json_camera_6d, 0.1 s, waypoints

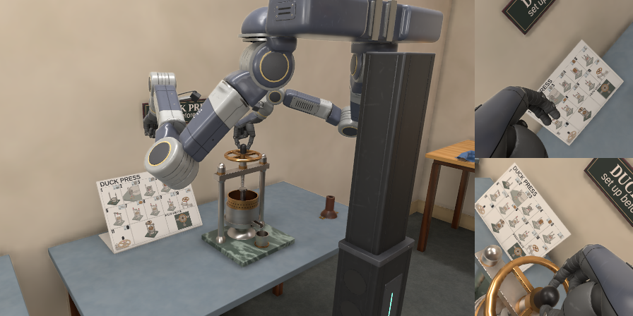R 24 -47 1378, -3 96 27, -88 -15 45, 11, tips 14 29 124, 15 65 125, 7 45 63, -10 42 56, -22 41 51. L -238 -37 1148, -2 96 29, 36 28 -89, 54, tips 15 -12 124, 24 -82 125, 6 -81 125, -10 -40 66, -21 -39 59. Base. Camera 740, 2 -96 -28
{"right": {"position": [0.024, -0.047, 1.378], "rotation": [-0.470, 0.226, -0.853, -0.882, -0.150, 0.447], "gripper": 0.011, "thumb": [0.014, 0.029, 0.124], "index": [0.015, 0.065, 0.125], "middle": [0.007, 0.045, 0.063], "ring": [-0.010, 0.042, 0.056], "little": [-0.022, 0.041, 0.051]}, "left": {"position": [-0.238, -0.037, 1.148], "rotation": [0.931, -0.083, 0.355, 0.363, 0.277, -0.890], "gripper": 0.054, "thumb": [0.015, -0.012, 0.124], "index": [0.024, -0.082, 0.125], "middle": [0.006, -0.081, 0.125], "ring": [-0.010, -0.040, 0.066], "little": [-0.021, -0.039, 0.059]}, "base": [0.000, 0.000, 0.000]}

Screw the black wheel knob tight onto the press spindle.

{"right": {"position": [0.023, -0.047, 1.377], "rotation": [-0.904, 0.097, -0.415, -0.426, -0.257, 0.867], "gripper": 0.000, "thumb": [0.018, 0.048, 0.118], "index": [0.019, 0.046, 0.119], "middle": [0.007, 0.045, 0.063], "ring": [-0.011, 0.042, 0.056], "little": [-0.021, 0.041, 0.051]}, "left": {"position": [-0.239, -0.037, 1.148], "rotation": [0.933, -0.085, 0.349, 0.359, 0.270, -0.894], "gripper": 0.054, "thumb": [0.014, -0.011, 0.124], "index": [0.024, -0.082, 0.125], "middle": [0.006, -0.082, 0.126], "ring": [-0.010, -0.040, 0.065], "little": [-0.021, -0.039, 0.059]}, "base": [0.000, 0.000, 0.001]}
